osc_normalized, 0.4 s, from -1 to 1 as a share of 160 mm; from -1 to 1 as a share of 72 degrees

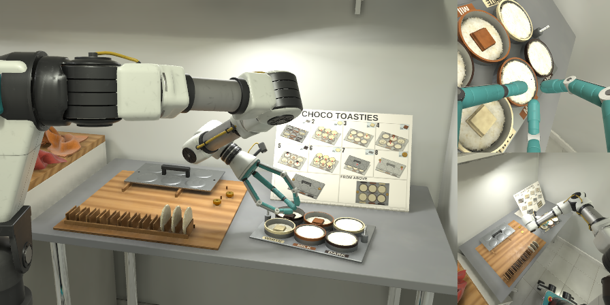R 392 -627 850, -40 -74 -54, -90 19 40, 17, tips 0 -15 199, 14 8 198, -12 7 198. Base. Camera -830 -409 1421, 95 -4 -32, -3 -100 1

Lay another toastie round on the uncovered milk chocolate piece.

[0.025, 0.377, 0.125, 0.035, -0.338, -0.302, 0.75, 0.000, -0.027, 0.012, 0.032, 0.021, 0.014, -0.047, 0.025, 0.016, 0.000, 0.000, 0.000]
